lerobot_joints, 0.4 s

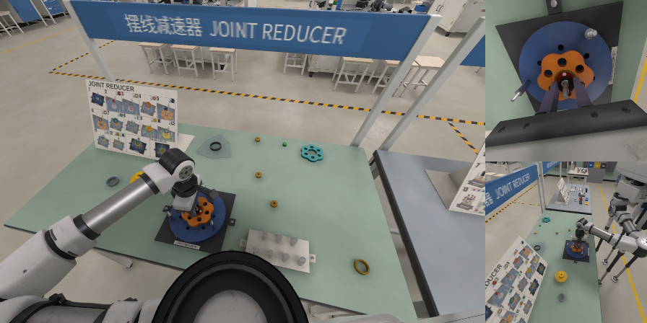R joints -86 85 94 136 97 91 -124, 558 103 856, 0 1 -100, -96 27 0, 29. Torso joints 631. Base. Head -9 49. Camera 247 -12 1420, 65 -10 -75, -15 -99 0
{"j1.pos": -86.1, "j2.pos": 85.1, "j3.pos": 94.1, "j4.pos": 136.1, "j5.pos": 96.7, "j6.pos": 90.8, "j7.pos": -124.2, "grip.pos": 26, "t1.pos": 631.4, "forward.pos": 0.0, "left.pos": 0.0, "turn_left.pos": 0.0, "pan.pos": -8.5, "tilt.pos": 48.7}

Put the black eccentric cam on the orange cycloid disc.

{"j1.pos": -86.1, "j2.pos": 85.2, "j3.pos": 94.1, "j4.pos": 136.1, "j5.pos": 96.7, "j6.pos": 90.8, "j7.pos": -124.2, "grip.pos": 35, "t1.pos": 631.4, "forward.pos": 0.0, "left.pos": 0.0, "turn_left.pos": 0.0, "pan.pos": -8.6, "tilt.pos": 48.7}
